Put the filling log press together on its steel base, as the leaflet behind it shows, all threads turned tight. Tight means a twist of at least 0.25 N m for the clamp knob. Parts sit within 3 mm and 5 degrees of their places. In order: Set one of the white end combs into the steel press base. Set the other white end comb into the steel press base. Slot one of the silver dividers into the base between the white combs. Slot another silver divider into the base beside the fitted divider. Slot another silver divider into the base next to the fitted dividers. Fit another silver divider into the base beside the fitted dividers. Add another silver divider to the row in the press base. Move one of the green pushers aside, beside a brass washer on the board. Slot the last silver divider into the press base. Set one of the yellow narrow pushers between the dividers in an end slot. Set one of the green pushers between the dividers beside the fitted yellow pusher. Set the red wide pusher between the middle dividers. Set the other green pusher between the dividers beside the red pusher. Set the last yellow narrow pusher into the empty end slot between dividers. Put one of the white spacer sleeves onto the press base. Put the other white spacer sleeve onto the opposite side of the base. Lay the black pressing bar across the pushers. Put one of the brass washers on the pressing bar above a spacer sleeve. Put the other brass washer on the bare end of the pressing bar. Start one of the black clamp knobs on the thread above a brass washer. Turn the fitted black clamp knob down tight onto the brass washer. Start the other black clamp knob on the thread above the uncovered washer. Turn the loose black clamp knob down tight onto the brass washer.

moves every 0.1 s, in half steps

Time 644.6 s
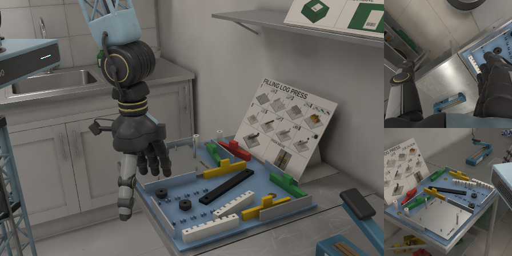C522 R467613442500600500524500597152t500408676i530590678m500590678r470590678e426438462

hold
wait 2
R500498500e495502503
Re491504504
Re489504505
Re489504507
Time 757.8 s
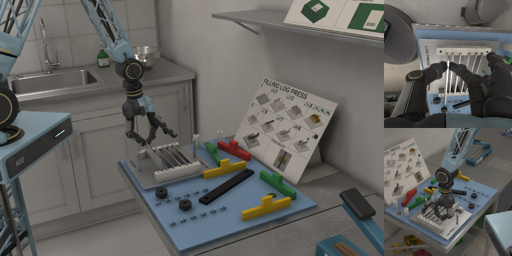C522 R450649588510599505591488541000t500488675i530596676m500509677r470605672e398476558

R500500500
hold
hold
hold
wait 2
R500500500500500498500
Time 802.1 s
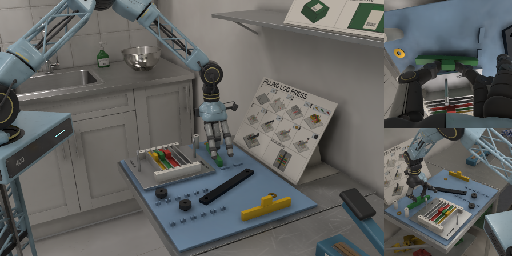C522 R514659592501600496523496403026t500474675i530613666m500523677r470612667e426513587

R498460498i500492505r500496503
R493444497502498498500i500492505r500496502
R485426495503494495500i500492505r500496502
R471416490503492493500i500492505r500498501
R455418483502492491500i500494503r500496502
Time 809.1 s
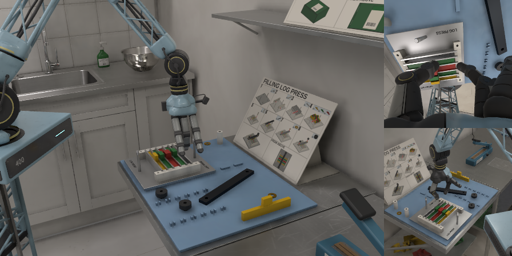C522 R488643566501600495519495402041t500467676i530624658m500531678r470621660e409488571

R563496426500538500500r500504496e542526497
R560498431500538498500r500504496e542526495
R557500434500538500500r500503497e544526494
R555500436500538500500
R554500437500538498500
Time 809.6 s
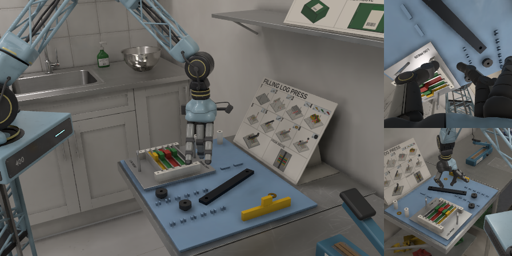C522 R503642549499600496487495401041t500467676i530625657m500531678r470620661e421495570

R552500437500538498500r500503497
R554498439500538500500r500503497
R554500439500538500500r500503497
R554500439500538500500r500503497
R554498437502538498500r500503497
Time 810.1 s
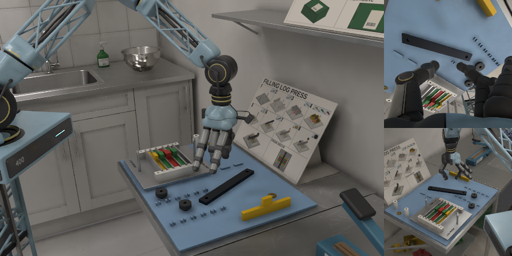C522 R518642531497600496449495414041t500467676i530625657m500531678r470617664e433504566

R555500436502538498500r500504496
R557500434500538500500
R559500432500536500500r500506495
R562504429500536500500e553552472
R565510424500538498500e556560467
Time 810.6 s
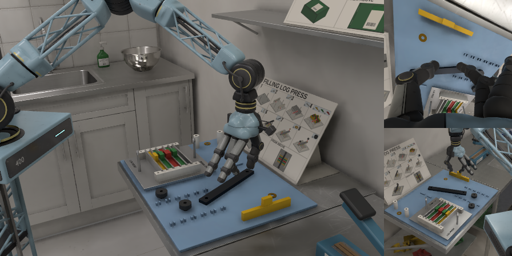C522 R534642513496600498423495437041t500467676i530625657m500531678r470617664e447516559

R565518424500536498500r500505496e556562459
R555524436502528498500r500505496
R540528450500518498500r500505496
R524530472500512498500r500504496
R513528487500508498500
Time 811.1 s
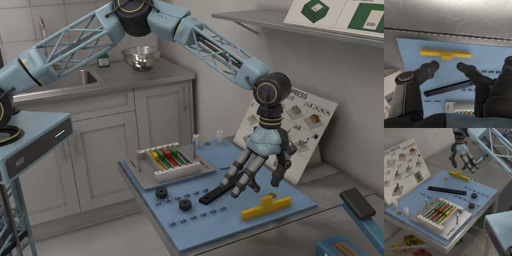C522 R547649498495600499410495457041t500467676i530625657m500531678r470623659e459530550

R505520493
R502512498500502500500
hold
hold
hold
hold
